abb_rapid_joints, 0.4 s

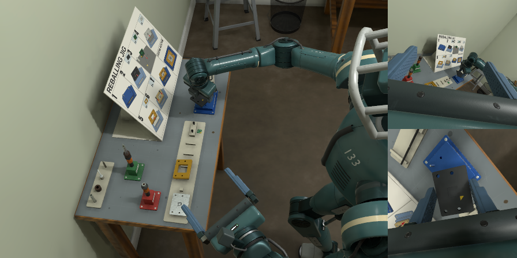R joints 59 41 -55 75 48 -103 -36, 545 -367 86, 1 -30 -95, -86 49 -17, 55. L joints 35 29 16 134 -101 80 16, 425 190 446, 66 -75 -7, -70 -65 30, 110. Torso joints 405. Base. Camera 325 569 1240, 16 -55 -82, -98 -16 -9
T_ROB_R: MoveAbsJ [58.7,40.8,-55.3,75.3,47.7,-102.6,-35.5], vmax, fine, tool0;
T_ROB_R: g_MoveTo 55.3;
T_ROB_L: MoveAbsJ [34.7,29.4,15.7,133.7,-100.6,80.0,16.4], vmax, fine, tool0;
T_ROB_L: g_MoveTo 110.0;
Set_torso [404.8];
Set_base [0.0,0.0,0.0];

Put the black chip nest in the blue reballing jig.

T_ROB_R: MoveAbsJ [61.1,42.5,-63.8,73.5,44.8,-100.2,-64.4], vmax, fine, tool0;
T_ROB_R: g_MoveTo 49.5;
Set_base [-0.1,-0.1,0.0];
